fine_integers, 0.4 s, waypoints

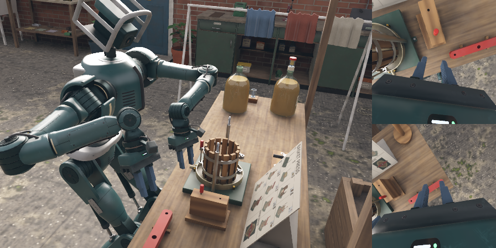R 365 -417 323, 35 -19 -92, -34 -94 6, 28. L 381 -93 207, 23 -13 -97, -51 -86 -1, 36. Base. Camera 657 -1077 913, -25 85 -46, 95 30 5
36479,-41675,32305,29134,-5009,5826,2768,38094,-9270,20733,29476,-8018,3893,3575,0,0,0

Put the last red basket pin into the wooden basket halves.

36471,-41692,32333,29138,-5012,5824,2768,38067,-9272,20741,29477,-8021,3882,3575,7275,-3711,45
